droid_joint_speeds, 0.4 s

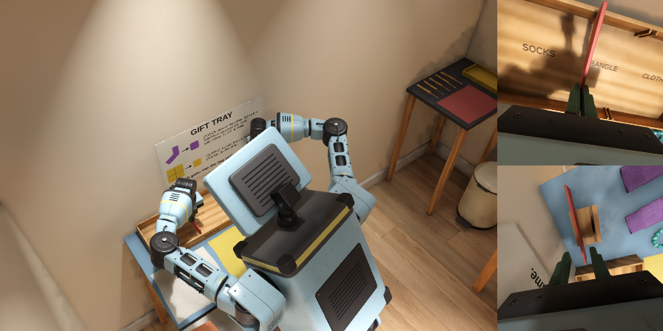R joints 131 55 -100 95 -88 85 -31, 558 -343 124, 7 -2 -100, -94 33 -8, 36. L joints 124 13 -100 74 94 -80 48, 587 41 72, 4 -1 -100, -24 -97 0, 4. Torso joints 356. Base. Camera -383 715 1623, 47 -50 -73, -75 -66 -3

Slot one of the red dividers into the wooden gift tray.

[0.00, 0.00, 0.00, 0.00, 0.00, 0.00, 0.00, 0.68, -0.07, -0.07, 0.01, -0.19, 0.05, -0.05, -0.13, 1.00, 0.000, 0.000, 0.000, 0.000]
